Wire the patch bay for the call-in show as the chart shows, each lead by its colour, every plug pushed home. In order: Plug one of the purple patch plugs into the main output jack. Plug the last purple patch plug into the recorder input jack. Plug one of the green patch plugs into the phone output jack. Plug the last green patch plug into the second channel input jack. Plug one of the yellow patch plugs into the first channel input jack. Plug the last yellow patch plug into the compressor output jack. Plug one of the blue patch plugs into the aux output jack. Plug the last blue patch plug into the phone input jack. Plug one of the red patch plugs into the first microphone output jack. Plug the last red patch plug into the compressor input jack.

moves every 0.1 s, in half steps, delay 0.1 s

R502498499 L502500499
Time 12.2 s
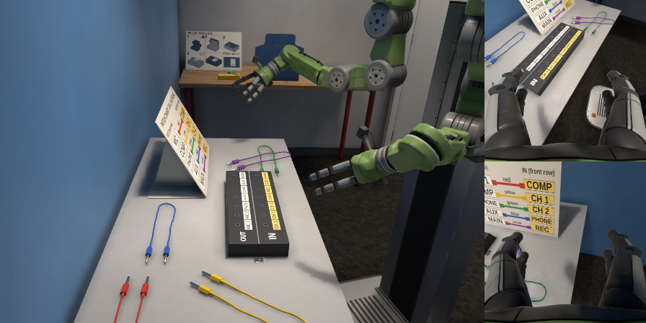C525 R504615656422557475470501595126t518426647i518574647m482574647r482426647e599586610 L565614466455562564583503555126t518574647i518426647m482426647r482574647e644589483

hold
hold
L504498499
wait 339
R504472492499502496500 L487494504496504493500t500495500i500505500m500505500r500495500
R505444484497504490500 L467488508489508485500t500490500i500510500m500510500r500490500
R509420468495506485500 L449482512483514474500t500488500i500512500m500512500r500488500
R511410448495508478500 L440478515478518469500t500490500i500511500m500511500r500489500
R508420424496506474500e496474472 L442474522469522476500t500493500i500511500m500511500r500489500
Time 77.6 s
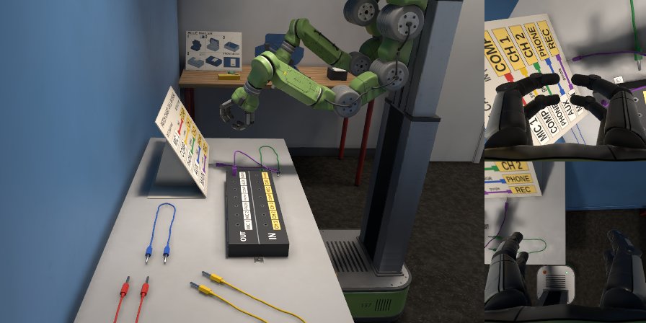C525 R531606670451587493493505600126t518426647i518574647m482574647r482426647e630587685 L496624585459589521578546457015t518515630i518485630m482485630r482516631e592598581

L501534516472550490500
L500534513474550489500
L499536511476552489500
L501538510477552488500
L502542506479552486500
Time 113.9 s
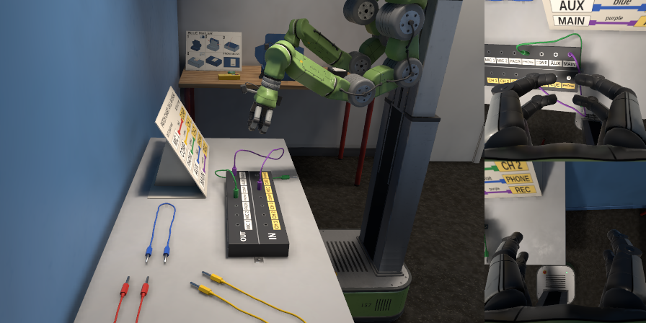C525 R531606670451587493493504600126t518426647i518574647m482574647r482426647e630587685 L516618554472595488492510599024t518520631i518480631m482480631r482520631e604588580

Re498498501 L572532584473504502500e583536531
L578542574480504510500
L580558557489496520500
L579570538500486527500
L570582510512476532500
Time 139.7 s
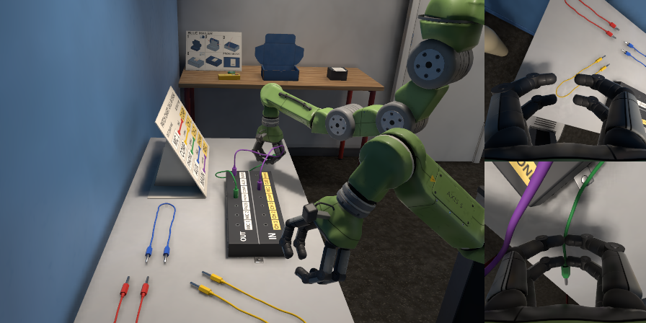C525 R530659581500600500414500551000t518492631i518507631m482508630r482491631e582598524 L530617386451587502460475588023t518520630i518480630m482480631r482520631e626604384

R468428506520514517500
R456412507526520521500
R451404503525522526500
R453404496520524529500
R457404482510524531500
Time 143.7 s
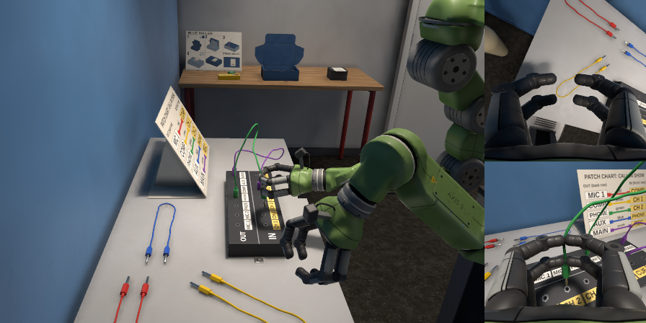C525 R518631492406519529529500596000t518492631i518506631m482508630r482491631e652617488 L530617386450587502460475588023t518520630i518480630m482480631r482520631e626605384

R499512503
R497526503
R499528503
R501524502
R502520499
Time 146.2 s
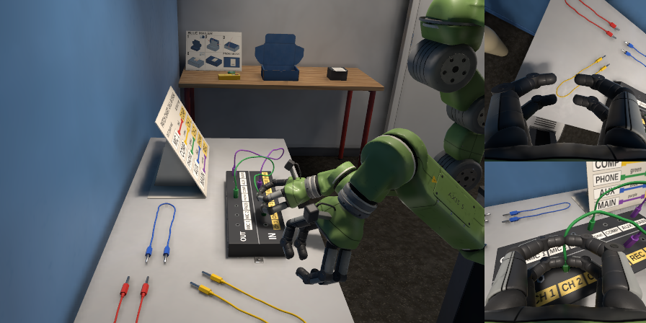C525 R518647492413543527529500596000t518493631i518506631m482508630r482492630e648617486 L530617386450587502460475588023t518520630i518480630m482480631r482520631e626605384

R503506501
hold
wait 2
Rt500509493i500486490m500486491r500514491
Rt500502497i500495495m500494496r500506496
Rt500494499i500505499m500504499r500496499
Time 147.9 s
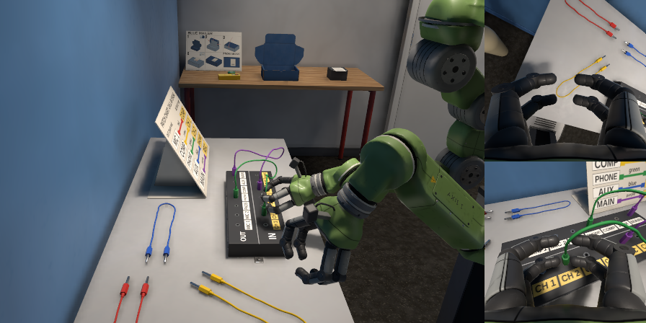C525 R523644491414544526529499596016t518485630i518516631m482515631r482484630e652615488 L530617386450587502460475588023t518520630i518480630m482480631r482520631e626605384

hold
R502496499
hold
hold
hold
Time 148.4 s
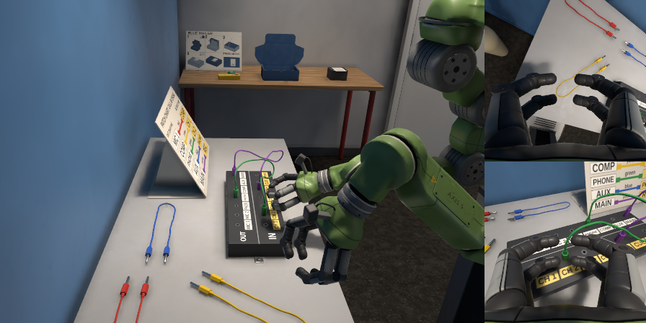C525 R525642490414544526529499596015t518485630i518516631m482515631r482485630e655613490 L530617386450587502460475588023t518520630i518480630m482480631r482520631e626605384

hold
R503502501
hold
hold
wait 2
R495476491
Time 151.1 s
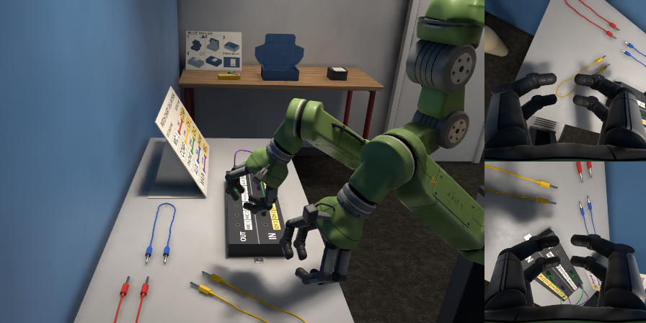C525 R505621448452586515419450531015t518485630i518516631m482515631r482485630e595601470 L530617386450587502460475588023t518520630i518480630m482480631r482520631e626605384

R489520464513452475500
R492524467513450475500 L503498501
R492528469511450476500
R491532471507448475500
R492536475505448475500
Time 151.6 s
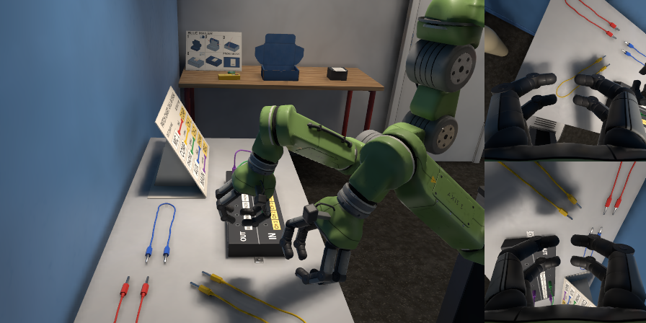C525 R502628437470595510406473480015t518485630i518516631m482515631r482485630e585596464 L530617386450587502460475588023t518520630i518480630m482480631r482520631e626605384

R496542480504448478500
R497546482504448478500
R497550484502446479500
R498554488498448480500
R500558494497452482500
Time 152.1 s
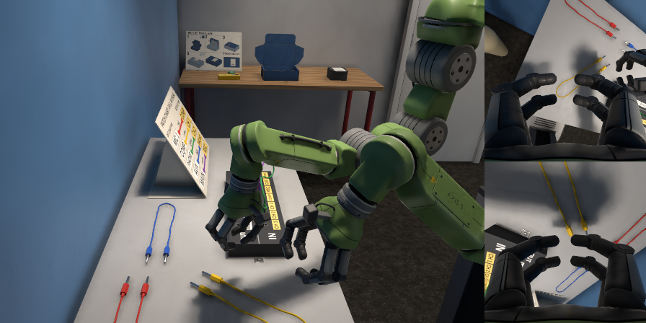C525 R501640431489599504423494436015t518485630i518516631m482515631r482485630e576594461 L530617386450587502460475588023t518520630i518480630m482480631r482520631e626605384

R499556496495458485500
R499548496497474490500
R501538496
R501520497498498501500
R502506499
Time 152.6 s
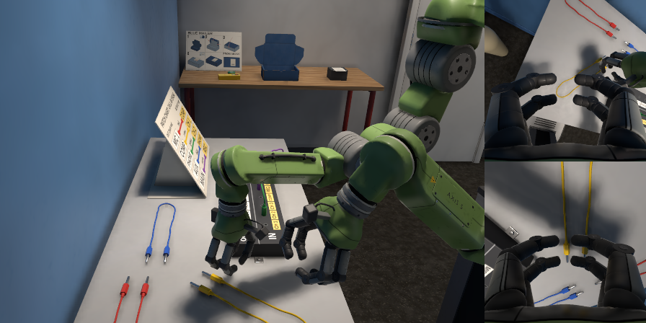C525 R500654429501600500445500416015t518485630i518516631m482515631r482485630e570596460 L530617386451587502460475588023t518520630i518480630m482480631r482520631e626605384

hold
hold
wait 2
R503498503
R503496503
hold
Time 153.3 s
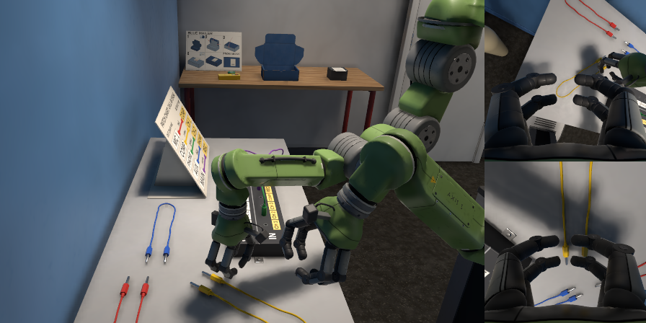C525 R500655429500600499445500416015t518485630i518516631m482515631r482485630e571597461 L530617386451587502460475588023t518520630i518480630m482480631r482520631e626605384

hold
hold
R500520500503496501500
R500540500503494501500
R501554502500494500500
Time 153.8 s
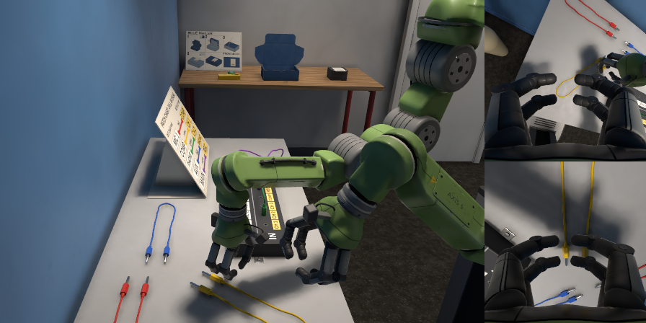C525 R500658429500600501447500415015t518485630i518516631m482515631r482485630e571597460 L530617386450587502460475588023t518520630i518480630m482480631r482520631e626605384

R501554502500494500500
R503546501
R502530499
R502516499
R503510501
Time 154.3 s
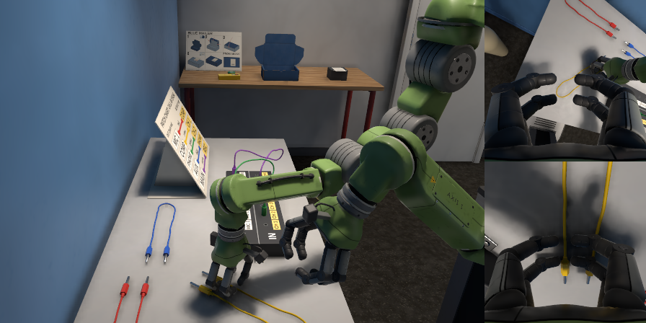C525 R500670429500600501449501414015t518485630i518516631m482515631r482485630e570601460 L530617386450587502460475588023t518520630i518480630m482480631r482520631e626605384

hold
hold
hold
Rt500504500i500495500m500495500r500505500
hold
Rt500504500i500495500m500495500r500505500
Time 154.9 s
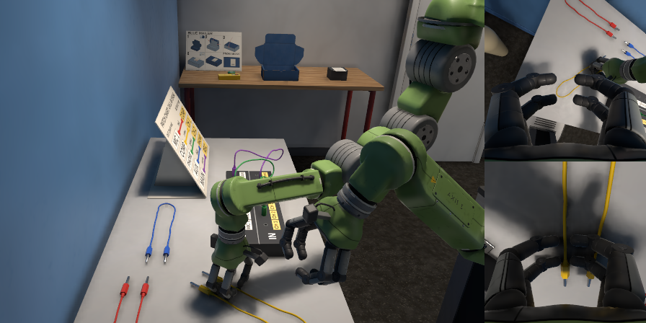C525 R500671429500600501449501414012t518486630i518514631m482513631r482486631e570601460 L530617386450587502460475588023t518520630i518480630m482480631r482520631e626605384

Rt500503500i500495500m500495500r500505500
Rt500503500i500495500m500495500r500505500
Rt500503500i500495500m500499500r500500499
Rt500504500i500495500m500500499r500499499
Rt500504500i500495500
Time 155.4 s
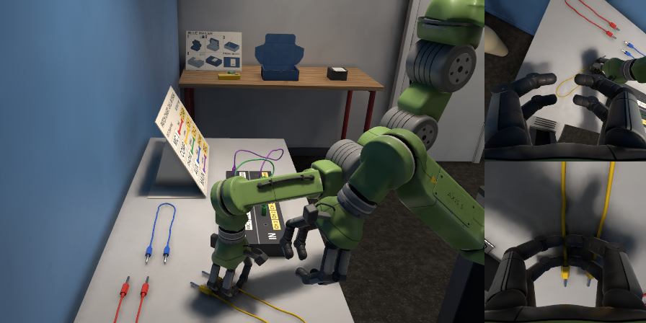C525 R500670429500600501449501414000t518491631i518507631m482510631r482490631e570601460 L530617386450587502460475588023t518520630i518480630m482480631r482520631e626605384

Rt500505500i500494500
Rt500502499i500496498m500497499r500503499
Rt500506495i500490493m500491495r500509495
Rt500510492i500484488m500485492r500515492
R501496502
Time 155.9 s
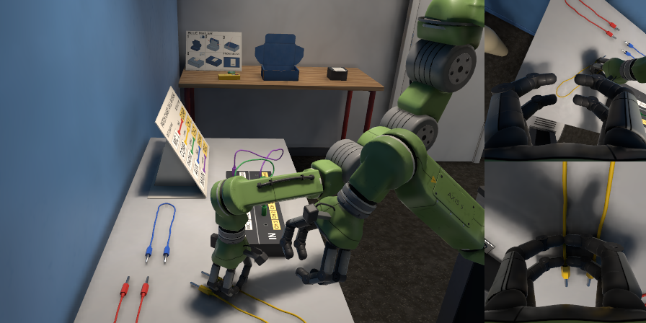C525 R500670429500600501449501414000t518492632i518506632m482508630r482490630e570601460 L530617386450587502460475588023t518520630i518480630m482480631r482520631e626605384

R503488501t500507495i500488493m500491496r500509496
R503476501i500489493
R502464499t500508494i500488492m500491494r500510494
R500456500i500487491m500490493
R503454501t500509494i500486491m500489493r500511493
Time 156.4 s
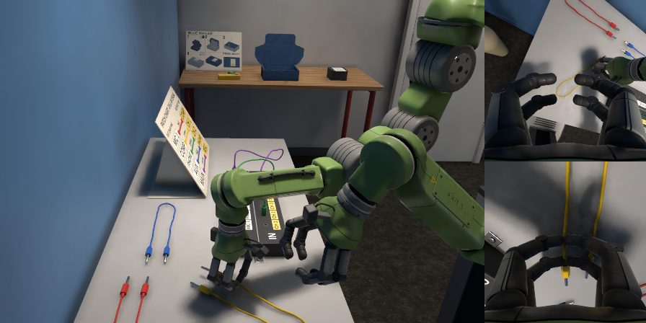C525 R500665429500600501449500414000t518492631i518506632m482508630r482491630e571600460 L530617386450587502460475588023t518520630i518480630m482480631r482520631e626605384

R503464501m500488493r500512493
Rt500510493i500485490m500487492r500513492
R500494500i500484489r500514492
Rt500511492i500483488m500486491r500514491
R503498501r500515491
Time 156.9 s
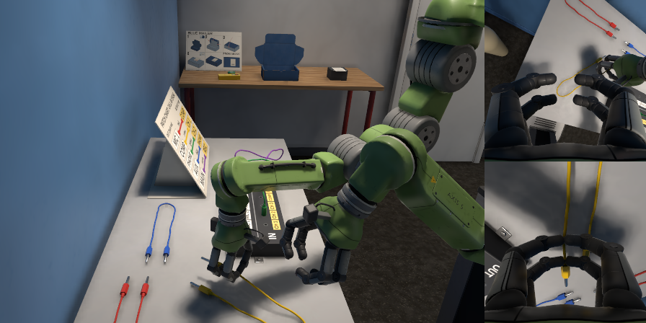C525 R500659429500600501449501414000t518492631i518506632m482508630r482491630e571598460 L530617386450587502460475588023t518520630i518480630m482480631r482520631e626605384

hold
hold
hold
hold
R503480503491508505500
R504460505481520508500
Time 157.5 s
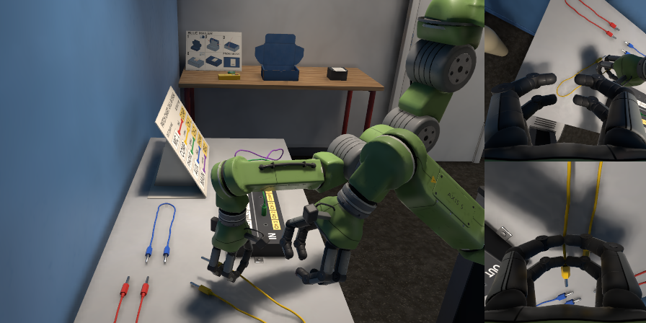C525 R500659429500600500449500414000t518492631i518506632m482508630r482491630e571598460 L530617386450587502460475588023t518520630i518480630m482480631r482520631e626605384

R505446509472530511500
R505442511466536511500
R505440511461540510500
R503442510458540507500
R503446510457540503500
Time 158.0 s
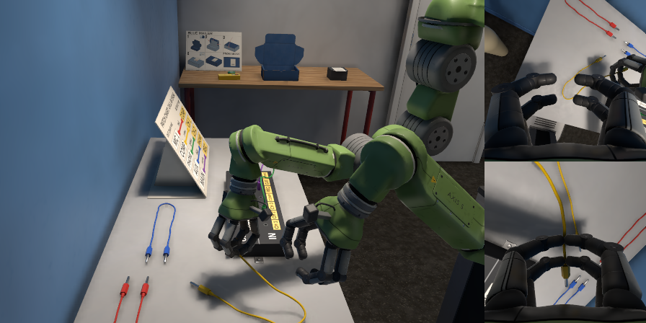C525 R501644430486595474427472438000t518492631i518506632m482508630r482491630e580601469 L530617386450587502460475588023t518520630i518480630m482480631r482520631e626605384

R501448510456538501500
R501448510456536499500
R500448513455534497500
R500448515453532496500
R501448516452530494500
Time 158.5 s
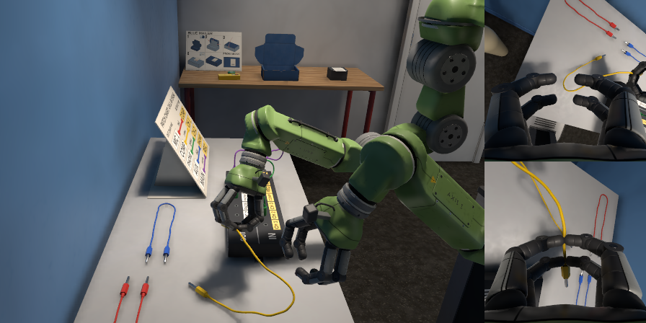C525 R500630432472579445413455481000t518492631i518506632m482508630r482491630e590603477 L530617386451587502460475588023t518520630i518480630m482480631r482520631e626605384

R500450519451528492500
R496450520449526491500
R493452525448524489500
R492454530448522487500
R487462538447520485500
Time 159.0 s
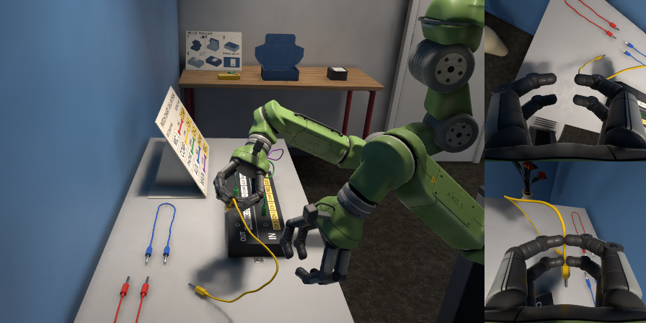C525 R498616437461551423409464522000t518492631i518506632m482508630r482491630e597605482 L530617386450587502460475588023t518520630i518480630m482480631r482520631e626605384

R481474548447516483500
R487486560447512483500
R505494570449510484500
R534498577463508488500
R562500577481504493500
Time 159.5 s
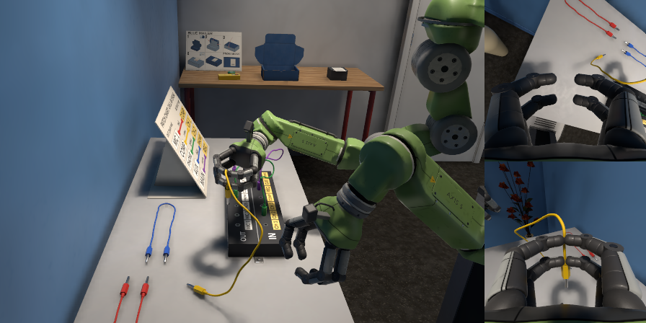C525 R496610450456521413410492543000t518492631i518506632m482508630r482491630e598607487 L530617386451587502460475588023t518520630i518480630m482480631r482520631e626605384

R579502574493500498500
R586508568
R579532559500498500500
R568556550
R546576534
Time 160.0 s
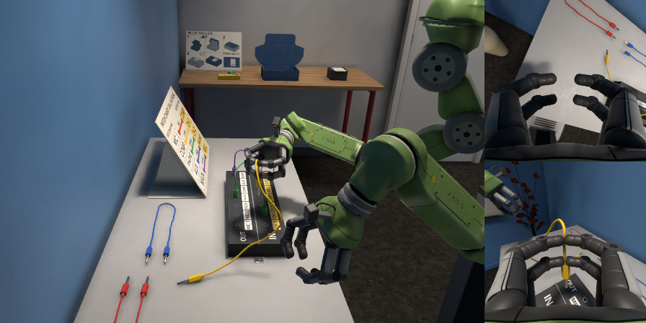C525 R516614471454514412411499546000t518492631i518506632m482508630r482491630e610608487 L530617386450587502460475588023t518520630i518480630m482480631r482520631e626605384

R526582517
R512570505
R506546500
R504524499
hold
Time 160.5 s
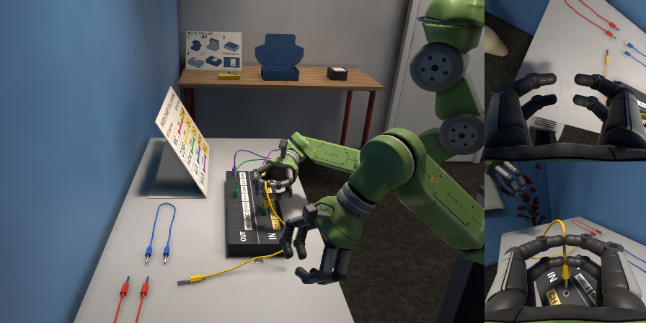C525 R521631474455514412411499545000t518492631i518506632m482508630r482491630e613612487 L530617386451587502460475588023t518520630i518480630m482480631r482520631e626605384

hold
hold
hold
hold
hold
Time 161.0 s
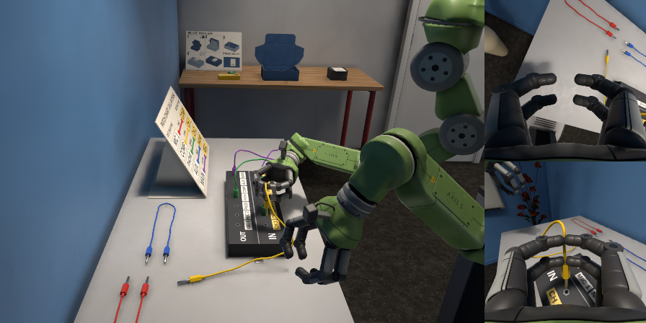C525 R521631474455515412411499545000t518492631i518506632m482508630r482491630e612612487 L530617386450587502460475588023t518520630i518480630m482480631r482520631e626605384

hold
R501514496
R500528494
R501530496
R502524499
R502518499
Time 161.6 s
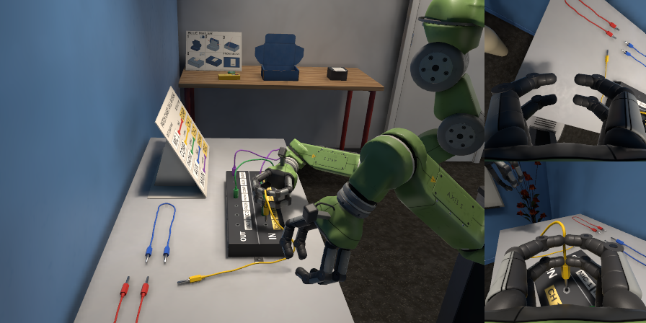C525 R521636473455514412411499545000t518492631i518506632m482508630r482491630e612613487 L530617386450587502460475588023t518520630i518480630m482480631r482520631e626605384

R502516499
R505516503
R506516506
R504510505
R503504501
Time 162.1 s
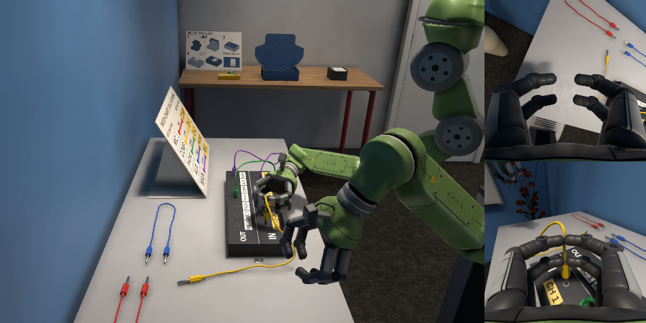C525 R521640475455515412411498545000t518492631i518506632m482508630r482491630e611614488 L530617386450587502460475588023t518520630i518480630m482480631r482520631e626605384

hold
hold
hold
hold
R502510499510500493500
R503516501523500487500
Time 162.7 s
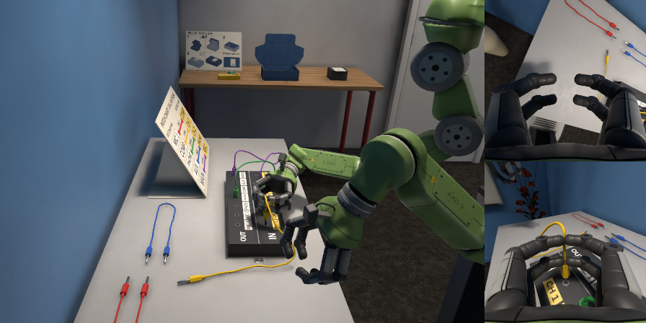C525 R521640475455515412411498545000t518492631i518506632m482508630r482491630e611614488 L530617386450587502460475588023t518520630i518480630m482480631r482520631e626605384

R505524503529500485500
R505530503527500485500m500485490
R500528500523500487500
R501530497519500488500
R504528499512500492500
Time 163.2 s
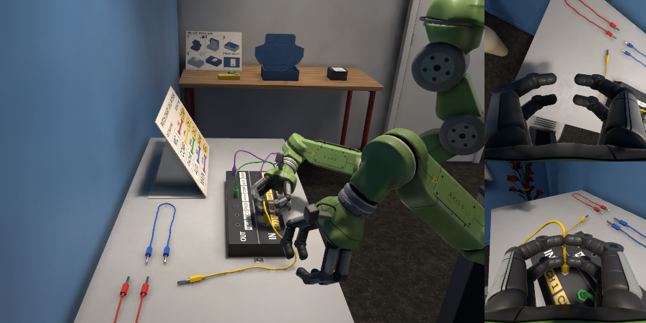C525 R521644475458538418411498545000t518492631i518506632m482508630r482491631e612612487 L530617385450587502460475588023t518520630i518480630m482480631r482520631e626605384

R502522499
hold
R504514499
R504508499
R504504499
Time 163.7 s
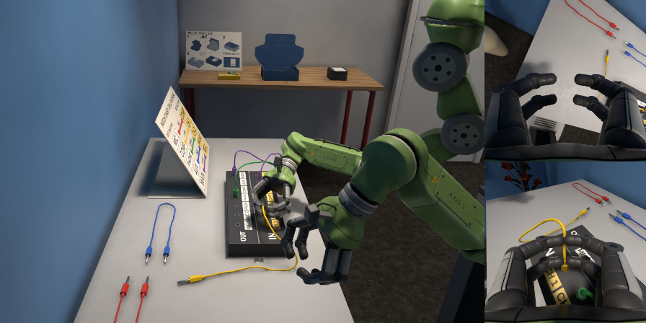C525 R521647475459544420411498545000t518492631i518506632m482508630r482490631e612612486 L530617385450587502460475588023t518520630i518480630m482480631r482520631e626605384

R504502499
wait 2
Rm500485490
Rt500507495i500489492m500490493r500510493
Rt500499498i500500497m500500498r500501498
Rt500493500i500508499m500507500r500495500
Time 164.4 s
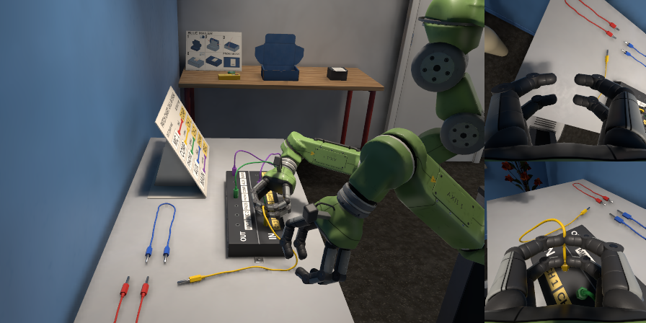C525 R521647475459544420410498544000t518492631i518506631m482508631r482490631e612612486 L530617386450587502460475588023t518520630i518480630m482480631r482520631e626605384

Rt500492500i500510499m500508500r500494500
Rt500492501i500510500m500507501r500493501
Rt500497500i500505500m500505500r500494501
Ri500501500m500503500r500498500
R503498501t500501500m500502500
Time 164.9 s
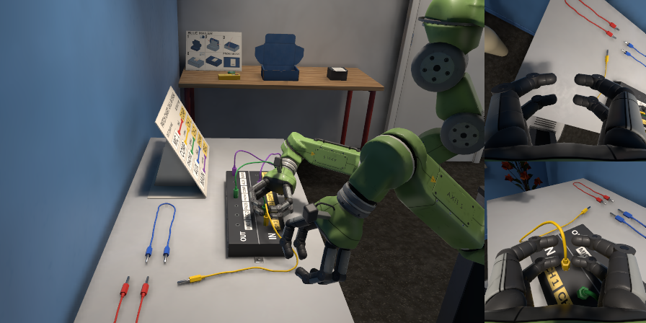C525 R521647475460544420410499544017t518483630i518516630m482517630r482483631e613612486 L530617386450587502460475588023t518520630i518480630m482480631r482520631e626605384

R507490510r500501500
R511482522
R515474529m500499500
R518474530m500498500
R512480519
